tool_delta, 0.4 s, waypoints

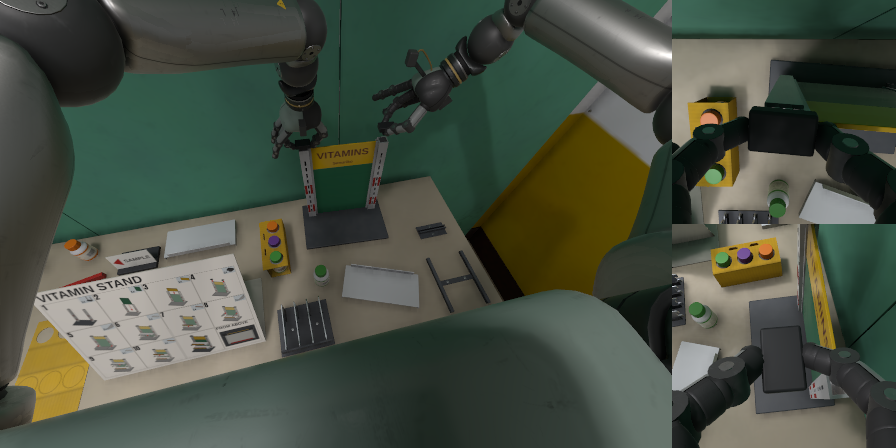R 125 381 521, -69 72 -8, -10 1 99, 18, tips 0 -20 143, 23 89 140, 0 16 146, -23 81 144. L -86 447 532, -7 97 24, 99 4 16, 34, tips 0 26 144, 23 -74 146, 0 -26 147, -23 -75 147. Base. Camera 785, 0 84 54, 100 0 0

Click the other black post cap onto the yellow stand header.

R500500500500500500485t500534481i500501500m500449459r500500500 L499500504499499500485t500482494i500497499m500530488r500498499 B500500500
